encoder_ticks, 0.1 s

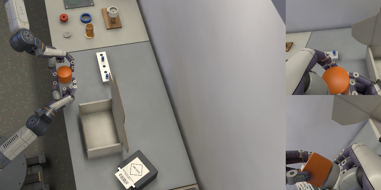R joints 0 6 -28 108 68 -12 36, 504 64 125, 21 96 20, 98 -21 0, 34, tips 15 12 125, 14 78 125, 6 44 63, -10 41 57, -22 41 51. L joints 104 42 -104 130 50 -74 128, 504 71 177, 16 -40 -90, -93 -37 1, 51, tips 15 -13 124, 23 -80 125, 6 -80 125, -10 -43 56, -22 -42 50. Torso joints 626. Camera 488 -866 1503, 20 49 -85, 97 -25 8
2047,2111,1733,3275,2826,1908,2460,34,15,12,125,14,78,125,6,44,63,-10,41,57,-22,41,51,3226,2521,861,3523,2615,1202,3500,51,15,-13,124,23,-80,125,6,-80,125,-10,-43,56,-22,-42,50,626

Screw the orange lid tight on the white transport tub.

2047,2111,1734,3276,2826,1906,2460,19,17,50,115,19,43,114,6,45,62,-11,42,56,-22,42,51,3240,2604,837,3489,2681,1431,3220,37,18,-51,114,21,-62,122,6,-61,120,-10,-43,56,-22,-42,50,625
